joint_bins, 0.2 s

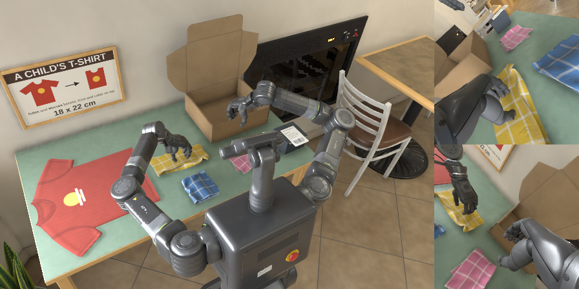R joints 111 59 -80 111 80 -78 38, 519 -231 203, 0 0 -100, 97 26 0, 43, tips 15 18 124, 21 76 125, 4 76 125, -13 76 122, -28 78 109. L joints 86 15 -75 59 102 -69 -52, 592 -6 19, 0 0 -100, 0 100 0, 38, tips 14 -20 125, 21 -74 126, 4 -74 126, -13 -74 122, -28 -76 110. Torso joints 192. Base. Camera -365 417 1157, 60 -38 -71, -50 -87 4

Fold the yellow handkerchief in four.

128 128 128 128 128 128 128 114 128 128 128 128 128 128 128 128 128 128 128 128 128 128 128 127 128 128 128 128 129 128 102 128 128 128 128 128 128 128 128 128 128 128 128 128 128 128 128 128 128 128
